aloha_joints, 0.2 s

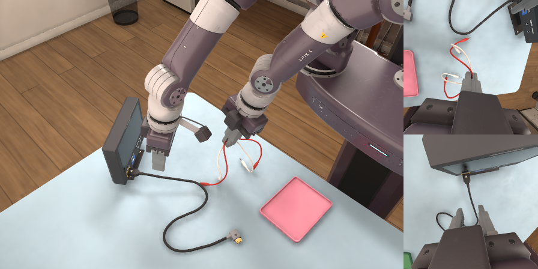R joints 2 31 24 81 -9 38 50, 530 -225 122, 11 -9 -99, -71 -71 -1, 36. L joints -52 32 18 96 -5 17 60, 357 -184 109, 20 -22 -96, 3 -97 23, 3. Torso joints 695. Base. Camera 741 242 762, -38 -55 -74, -81 58 -1
[-0.910, 0.564, 0.310, 1.671, -0.083, 0.300, 1.041, 0.03, 0.032, 0.549, 0.415, 1.417, -0.149, 0.655, 0.869, 0.38, 0.695, 0.000, 0.000, 0.000]

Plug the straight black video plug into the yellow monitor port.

[-0.948, 0.717, 0.288, 1.527, -0.091, 0.361, 1.080, 0.00, 0.032, 0.551, 0.414, 1.416, -0.148, 0.657, 0.868, 0.38, 0.695, 0.000, 0.000, 0.000]
